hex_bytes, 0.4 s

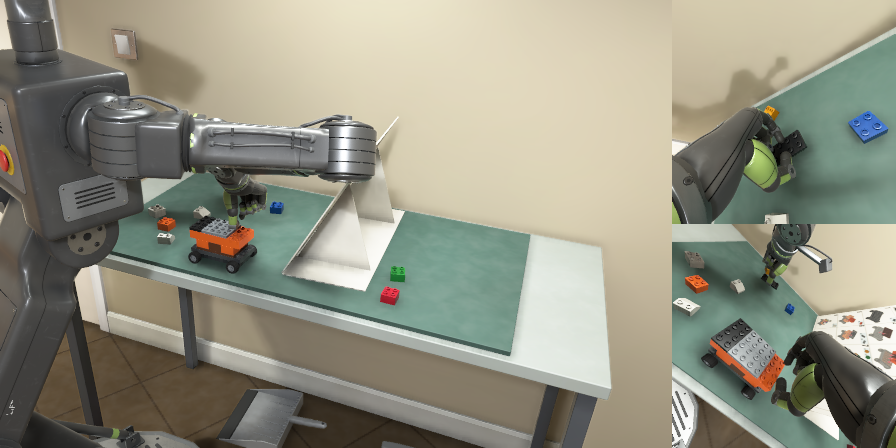R -186 574 1112, 0 100 0, 21 0 98, 11, tips 18 29 107, 18 65 108, 7 44 70, -10 40 65, -21 39 58. L -250 643 1436, 0 100 0, -8 0 -100, 8, tips 17 -31 106, 18 -63 107, 7 -45 63, -10 -44 56, -22 -42 50. Base. Camera 693, 2 45 89, 100 -4 0

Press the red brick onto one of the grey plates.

46951479A815803542E1B8008008008008008008007FF8168008008007FD8018138C8A4175D80C800BA2FFF800800800800800800800800800800800800800800800800800800
